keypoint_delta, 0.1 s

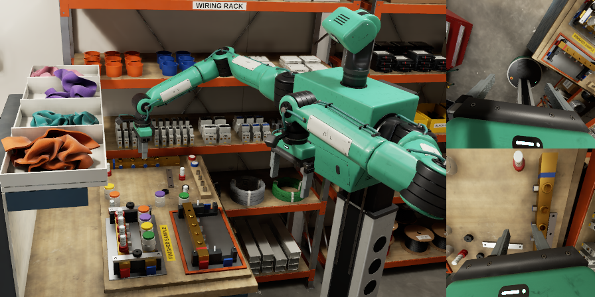R -267 930 1876, 0 100 -1, -39 1 92, 48. L 208 644 1172, 0 100 0, -56 0 83, 110. Base. Camera 1039, 3 43 90, 100 -6 0

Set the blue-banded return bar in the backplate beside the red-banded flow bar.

R480502540491500499506499504 L500500500 B500500500
